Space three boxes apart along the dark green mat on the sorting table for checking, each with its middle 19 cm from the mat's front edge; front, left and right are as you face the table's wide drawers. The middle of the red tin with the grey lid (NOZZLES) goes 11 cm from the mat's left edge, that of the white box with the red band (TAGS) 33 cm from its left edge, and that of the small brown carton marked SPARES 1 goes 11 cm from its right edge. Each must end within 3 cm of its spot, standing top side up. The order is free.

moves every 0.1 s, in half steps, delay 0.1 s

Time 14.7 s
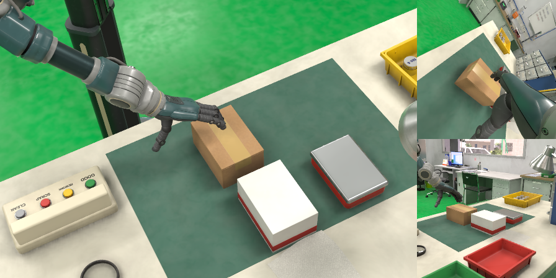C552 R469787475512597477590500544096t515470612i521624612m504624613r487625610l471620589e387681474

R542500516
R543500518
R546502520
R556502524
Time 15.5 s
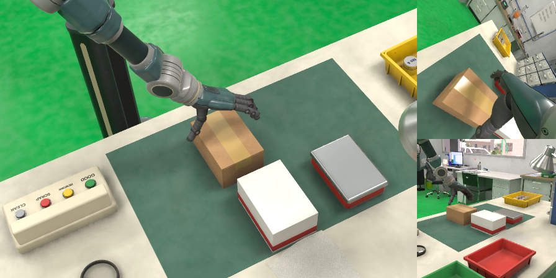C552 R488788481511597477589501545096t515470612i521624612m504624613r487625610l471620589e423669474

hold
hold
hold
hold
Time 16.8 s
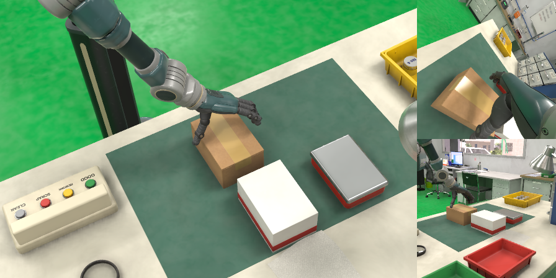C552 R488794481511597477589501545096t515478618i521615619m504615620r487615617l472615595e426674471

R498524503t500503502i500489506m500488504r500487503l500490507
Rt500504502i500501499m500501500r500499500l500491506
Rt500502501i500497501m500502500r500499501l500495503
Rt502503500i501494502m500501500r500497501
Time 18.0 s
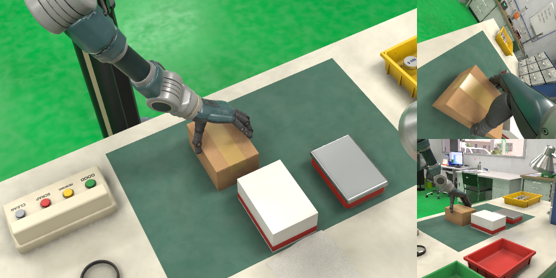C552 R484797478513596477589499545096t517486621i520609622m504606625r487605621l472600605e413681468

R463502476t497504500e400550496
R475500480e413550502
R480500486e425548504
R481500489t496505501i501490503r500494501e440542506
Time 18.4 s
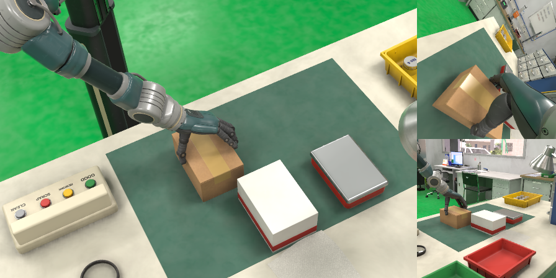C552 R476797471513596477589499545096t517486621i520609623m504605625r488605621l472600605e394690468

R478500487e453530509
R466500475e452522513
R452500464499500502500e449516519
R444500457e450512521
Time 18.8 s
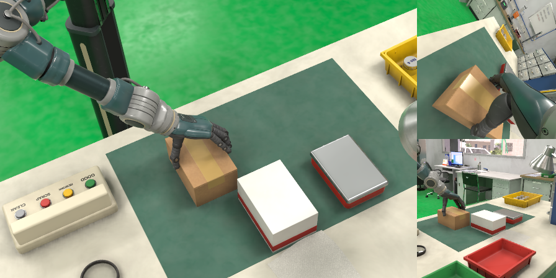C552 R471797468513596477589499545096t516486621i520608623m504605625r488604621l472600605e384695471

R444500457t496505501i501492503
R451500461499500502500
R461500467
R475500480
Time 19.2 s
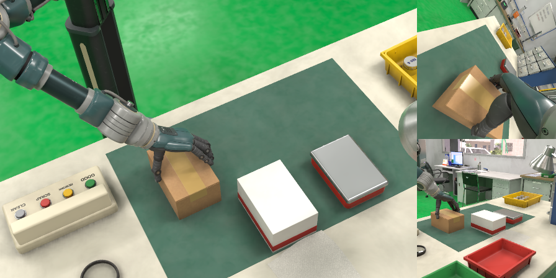C552 R461797460513597477589499545096t515485621i521609623m504605625r488605621l472600605e376697475

R486500489
hold
hold
R497500498
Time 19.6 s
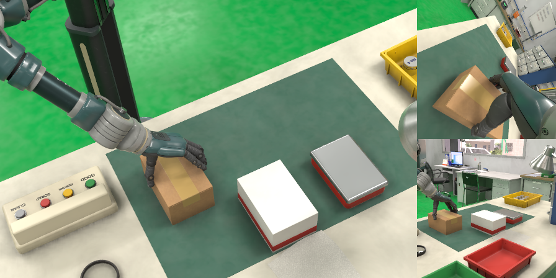C552 R459797458512597477589499545096t515485621i521609623m504605625r488605621l472600605e375697476

Rt497503501i501495502m500498501r500496501
R500496500t500501500i500499500m500500501r500499500l500501500
R499488502t500500499i500501500m500501500r500501500
R501474503t500500499i500502498m500502499r500502500l500501499
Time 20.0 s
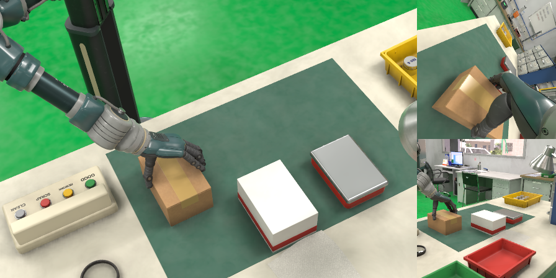C552 R459797457512597477589499545096t515483620i521609623m504606625r488605621l472601604e374696476

R509456501t500499499i500503498m500503499r500503500l500502499
R526446495t500498499i500504498m500503499r500503500
R549452485t500493497i500508495m500511494r500511495l500508495
R574474477t500487494i500512492m500516489r500516490l500516488
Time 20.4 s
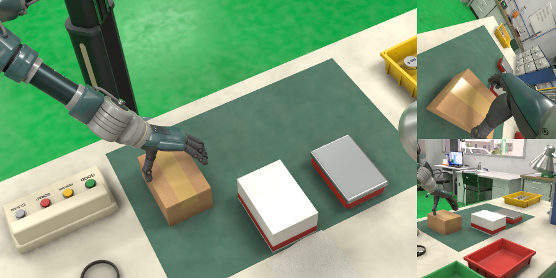C552 R462788457512596477589500545096t515481619i521613620m504609624r487609621l472603603e376692476

R592494471t500489494i500510492e552546459
R599502471500502500500t498495496r500507494
R599502471t500499498r500503497l499504495
R595502473l499503497
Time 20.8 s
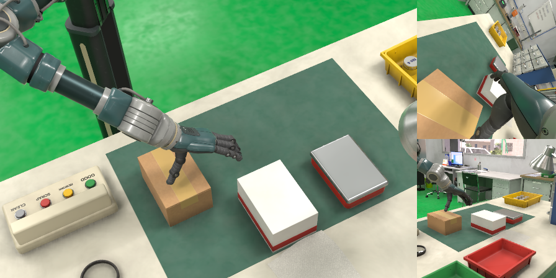C552 R478786451512597477589500545096t514470613i521623612m504624614r487623611l472618592e385699470

R595500473
R595498473
R590500474498502499500
R582500477
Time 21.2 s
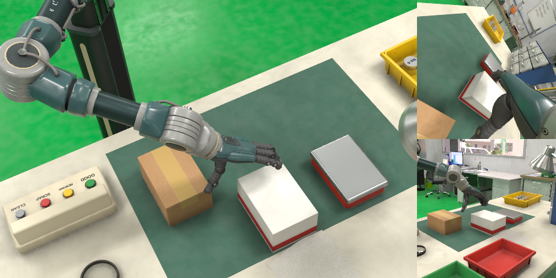C552 R501787443511597477590500544096t515470612i521624612m504624613r487625609l471621588e401722463

R567498482
R549498488
R529498494
hold
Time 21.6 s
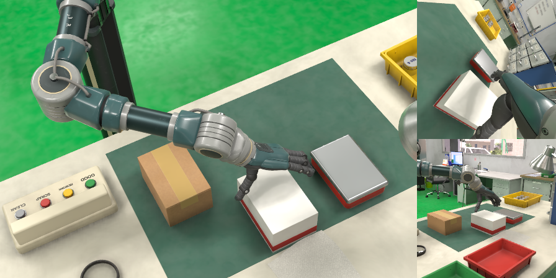C552 R514787439511597477590500544096t515470612i521624612m504624613r487625609l471621589e412731463

hold
hold
hold
R499512502t500504503i500496504m500495504r500495504l501495505
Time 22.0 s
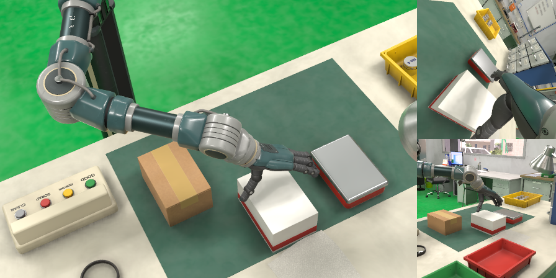C552 R515787439511597477590500544096t515470612i521624612m504624613r487625609l471621589e412731463

R499528502t500508506i500490508m500489508r500490508l501490509
R499540502t500511507i500487509m500488509r500488508l501489510
R499540502i500485508m500487507r500487508l500489508
R497534501t500505502i500486506m500487504r500487505l500490507
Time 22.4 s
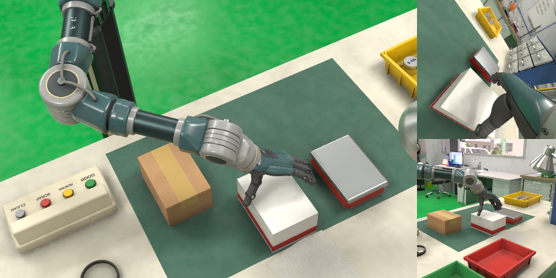C552 R515794439511597477590500544096t515479618i521613620m504613622r487614618l472610598e413734464

R498524503t500503501i500489504m500488502r500488503l500494504
R496514502t500503502i501500500m500501500r500496501
Rt501502499i501500500m500503500
R497506501t502509502i500497501m500502500
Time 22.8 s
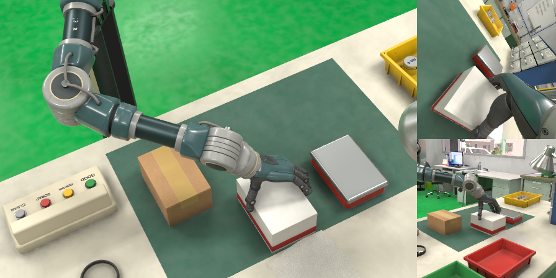C552 R515797439512596477590499544096t514480619i520606624m504604625r487603621l472602603e413735464

Rt502512503i500491503m500497501
R498500503
R499500506t500512503i500488504m500495501l500498501
R498500515m500495501
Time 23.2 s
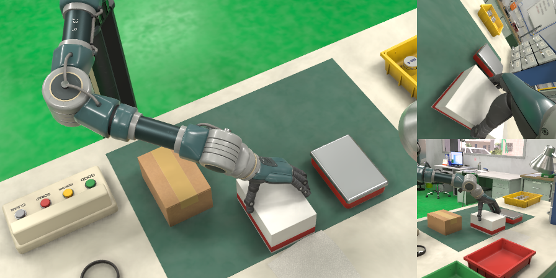C552 R514797438512597477590500544096t515485620i521608623m504605625r487605622l472602604e413735464

R496498530t500509502i500486505r500498501
R492498549i500487505
R488498567
R486500578
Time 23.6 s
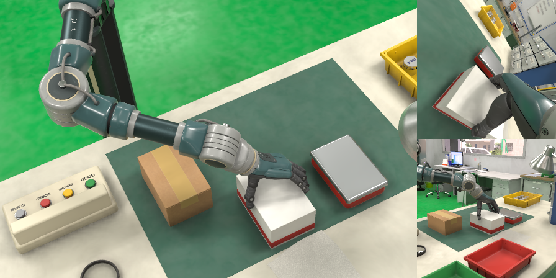C552 R514797444512596476590500543096t514485621i520610622m503604626r487604622l472600605e410733464

R486500585m501497500r501500500
R487500588
R485500587
R486500585
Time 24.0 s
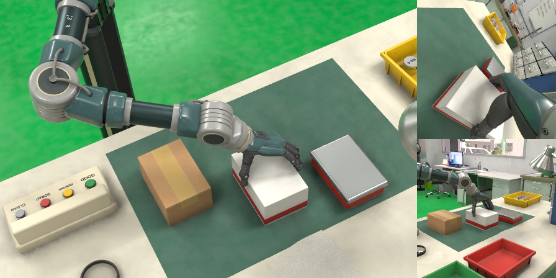C552 R512797460512596476590499543096t515484621i520610622m504604626r488604622l472600605e406730464

R486500585
R488500579
R488500570
R491500555
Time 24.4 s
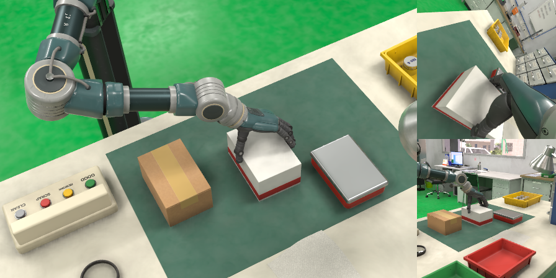C552 R509797475512596476590499543096t515484621i520610622m504604626r488604622l472600605e404729464

R493500540
R495500525
hold
hold
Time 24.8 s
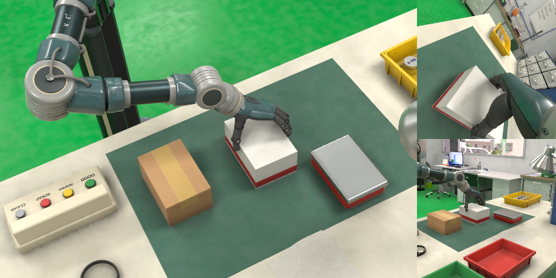C552 R509797481512596477590499543096t515484621i520610622m504604626r488604622l472600605e404730464

Rt499509502i502486505m500498500
Rt499507502i501489504
R500498504t500502500i500497501m500499500
R501492503t500500499i499501499m500501500r500501500
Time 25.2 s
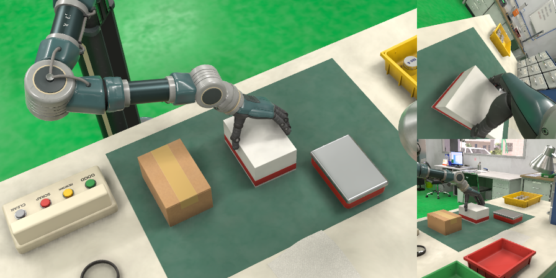C552 R508797482512597477590499544096t515483620i521610623m504604625r488604622l472600605e404730464

R501478503t500500499i499502499m500502500r500502500l500502499
R503462502t500500499i500503499m500503500r500503499l500503498
R518448497t499499499i500504497m500503499r500503499l500503498
R538446488t499496498i500510494m500507496r500507496l500507496
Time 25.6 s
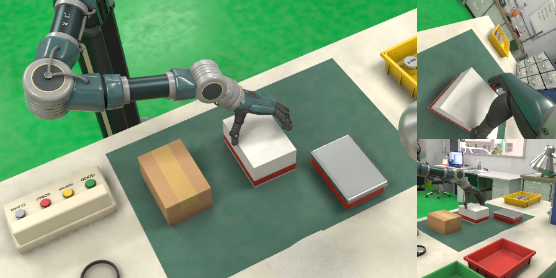C552 R510791481512597477590500544096t516481618i520612621m504606625r488607621l472603603e405729464

R563462477t501489495i501511492m500512492r500513492l501510493e549526499
R584484469t501488492i501510492m500515490r500514490l500512490e571540503
R592496467t499493495m500512492r500510493l500509493
R594498468t499498498r499506496l499508493
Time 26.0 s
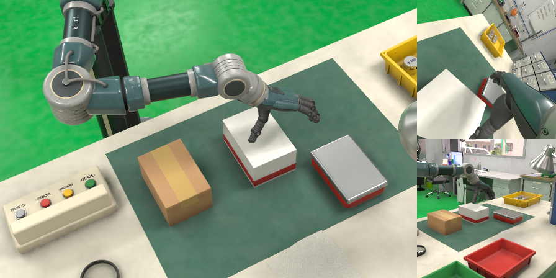C552 R526786475511597477590500544096t515470612i521624612m504622615r488622612l472616593e419736464

R592498467
R592498467
R590498466
R589502467
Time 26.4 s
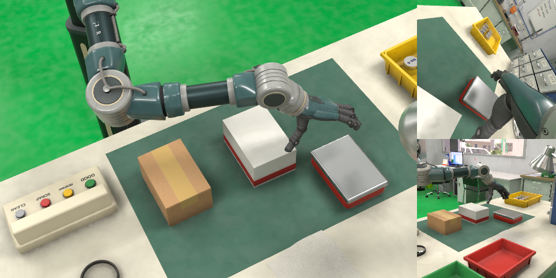C552 R546786467511597477590500544096t515469612i521624612m504625613r487625610l471620589e438743469

R572522473498502499500
R551542481
R524544491
R505534499
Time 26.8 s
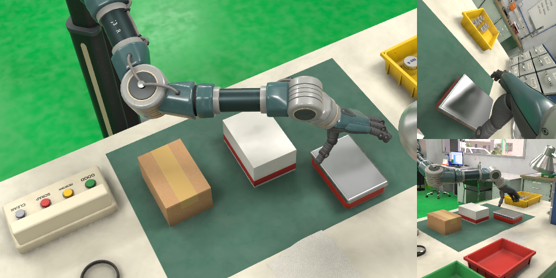C552 R557792462511597477590500543096t515469612i521624612m504625613r487625610l471620589e450745473

R497518501
hold
hold
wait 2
R498498503
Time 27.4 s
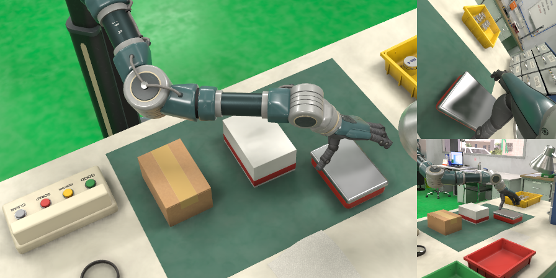C552 R557795462511597477590500543096t515469612i521624612m504625613r487625610l471620589e451747475

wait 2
R498510503t500506503i500495504m500494504r500493505l501495505
R496526502t500510506i500489508m500489508r500488508l501489509
R495538501t500510507i500488509m500488509r500487508l501488510
R497540501i500488508m500488507r500488507l500489508
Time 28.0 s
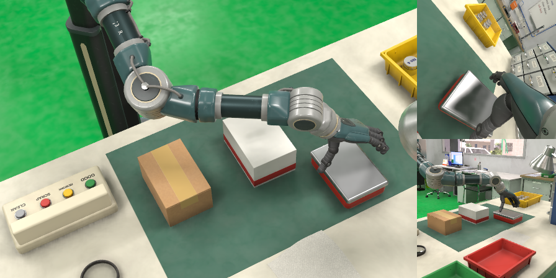C552 R557800462511597477590500543096t515478617i521615619m504615621r487614618l472610598e451748475

R497536501t500504502i500487506m500487504r500488504l500490507
R498524503t500503502m500488503r500490502l500496503
R496512502t500504502i500498501m500497501r500499500l500498501
Rt501502500i501498501m500504500r500499500
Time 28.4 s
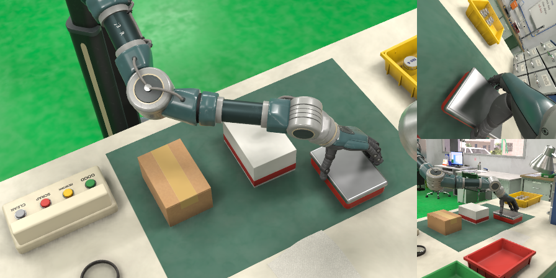C552 R557805462512597477590499543096t514479619i520607623m504604625r487604621l472602604e451750477

Rt502509502i501495502m500504499
Rt501512503i500489504m500498500r501497501
hold
R497504505i500488504r500497501
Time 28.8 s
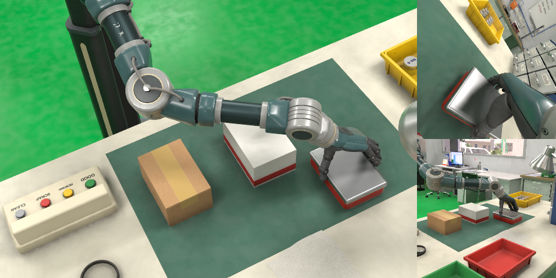C552 R557805462512597477590499543096t515483620i520609623m504605625r487605621l473599605e451750477

R498504515m500499500
R499504530
R498502550
R498502569
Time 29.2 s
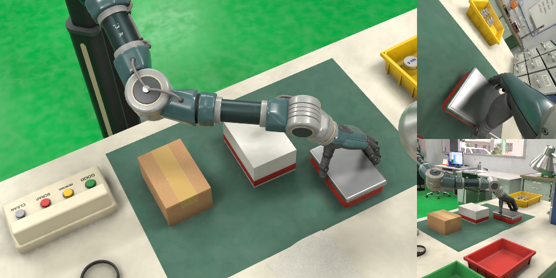C552 R557805464512597477590499543096t514483621i520609623m504606625r487605621l473599605e450751476

R500502582e497504501
R498502585e499506502
R498502585
R497504587
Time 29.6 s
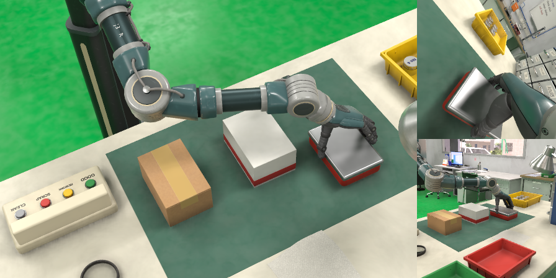C552 R557805481512596477590499543096t515484621i519609623m504606625r487605621l472599605e449752477

R500504591
R498504592
R499504583t500507502i502488504m500498501
R497504571
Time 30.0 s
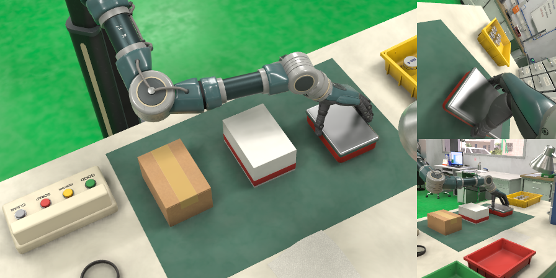C552 R558805498512597477590499543096t515484621i519609623m504606625r487605621l472599605e451755479

R498504555e508524521
R497504540e505524519
R497504524e502516513
hold
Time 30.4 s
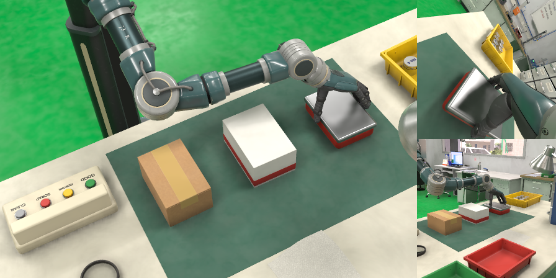C552 R558805505512597477590499543096t514483621i520608623m504606625r487605621l472600605e452759483

hold
R498500508t500507502i502492503r500497501l500502499
R498496508t500502501i501497501m500499500r500499500l500501500e500510507
R498484508t500499500i499500500m500501500r500501500e499514509
R497466505t500499499i500501499e502504504
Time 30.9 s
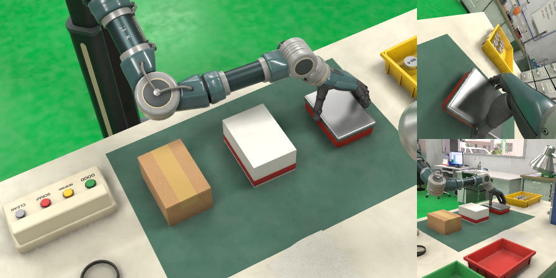C552 R558804506511597477590500543096t514481620i520609623m504605625r487605621l472600604e452761484

R498444503t500499499i500503498m500503499r500503500l500501499e506486494
R498426503t500497497i501508495m500507496r500506498l500504498
R494414510t500493496i501512493m500512493r500512493l500511493
R488412523t502488492i501515490m500511492r501515490l499519485e514484497
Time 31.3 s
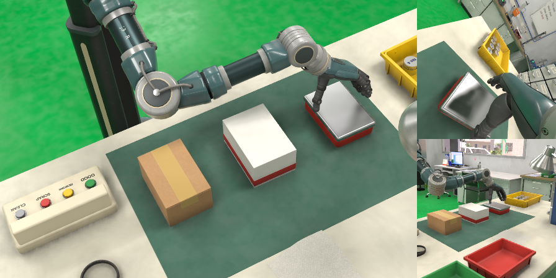C552 R558792506511597477590500543096t514479618i520610622m504611623r487610620l472604603e454757482

R479418543t498492495i501512491m500511492e514506511
R472432562t499496496i501507493r500507495e517532534
R468448565t500499499i500503497e518548548
R471460560e518548552
